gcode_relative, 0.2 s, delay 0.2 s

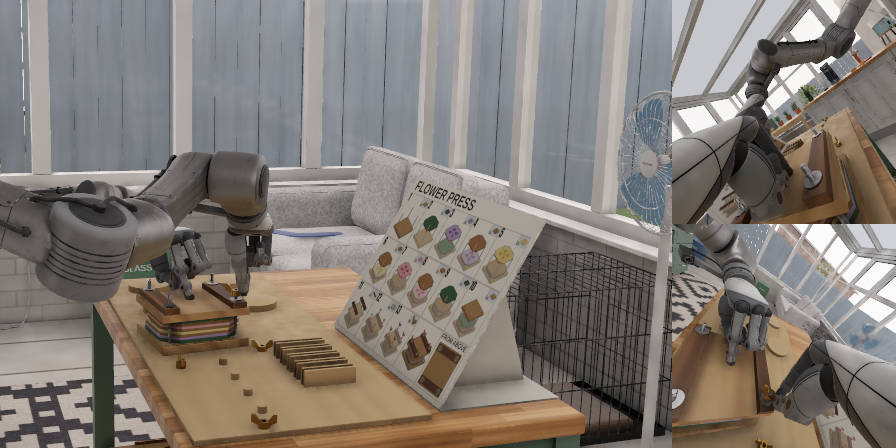R 714 -43 109, 6 10 -99, 43 90 12, 0, tips 17 42 133, 18 56 135, 7 48 68, -11 47 60. L 637 24 83, 24 -53 -81, -32 75 -58, 0, tips 23 -48 87, 19 -52 135, 6 -47 81, -10 -43 72. Base. Camera 274 -1629 526, 34 92 -19, 94 -34 3

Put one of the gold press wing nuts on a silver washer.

T1 G91 G1 X-1.6 Y-2.8 Z-0.1 A-0.9 B0.4 C0.0 S0.0
T1 M100 (thumb) -0.1 -0.9 0.0
T2 M100 (index) -0.7 -1.4 0.4
